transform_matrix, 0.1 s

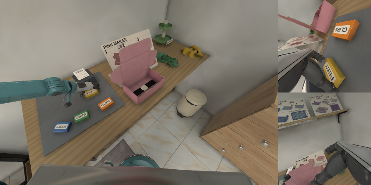R 609 -338 552, -7 82 -57, 100 9 0, 96, tips 15 -12 123, 21 106 124, 4 106 125. L 543 346 46, 35 26 -90, -60 80 0, 96, tips 15 11 123, 21 -105 125, 4 -105 125. Base. Head 2 53. Camera 165 3 540, 61 2 -79, 3 -100 0
right matrix: -0.051 0.996 -0.070 0.609 0.570 0.086 0.817 -0.338 0.820 0.002 -0.572 0.552; gripper: 0.096; thumb: 0.015 -0.012 0.123; index: 0.021 0.106 0.124; middle: 0.004 0.106 0.125
left matrix: -0.718 -0.601 0.351 0.543 -0.541 0.799 0.262 0.346 -0.438 -0.002 -0.899 0.046; gripper: 0.096; thumb: 0.015 0.011 0.123; index: 0.021 -0.105 0.125; middle: 0.004 -0.105 0.125
base: 0.000 0.000 0.000
head: 0.033 0.917

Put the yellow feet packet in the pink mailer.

right matrix: -0.052 0.996 -0.070 0.609 0.570 0.087 0.817 -0.338 0.820 0.003 -0.572 0.552
left matrix: -0.717 -0.602 0.352 0.545 -0.542 0.799 0.263 0.348 -0.439 -0.002 -0.898 0.029
